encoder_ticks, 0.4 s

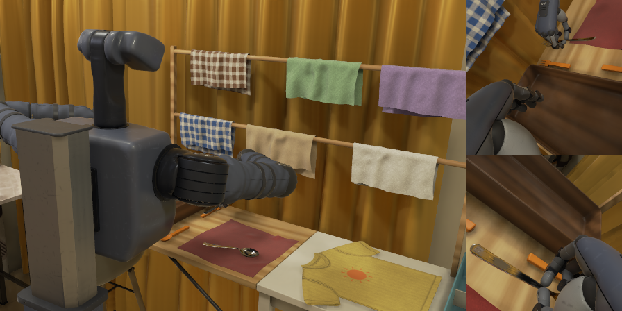R joints 75 14 -84 59 102 -57 -47, 615 24 48, 0 -1 -100, 12 99 -1, 0, tips 18 36 106, 19 53 107, 7 44 64, -10 42 58, -21 41 52. L joints 118 77 -120 119 95 -48 -3, 473 282 172, 0 0 -100, -75 66 0, 96, tips 15 12 123, 21 -106 124, 4 -106 125, -13 -107 122, -28 -104 102. Torso joints 662. Base. Camera -715 -689 680, 86 43 -28, 46 -89 4
2898,2203,1096,2714,3210,1399,1510,0,18,36,106,19,53,107,7,44,64,-10,42,58,-21,41,52,3385,2928,685,3397,3134,1506,2016,96,15,12,123,21,-106,124,4,-106,125,-13,-107,122,-28,-104,102,662,0,0,2048

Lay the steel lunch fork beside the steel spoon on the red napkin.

2935,2294,1031,2885,3146,1490,1741,0,18,40,104,19,50,106,7,45,64,-11,43,57,-21,41,52,3386,2928,685,3397,3134,1505,2017,96,15,12,123,21,-106,124,4,-106,125,-13,-107,122,-28,-104,102,661,0,0,2048
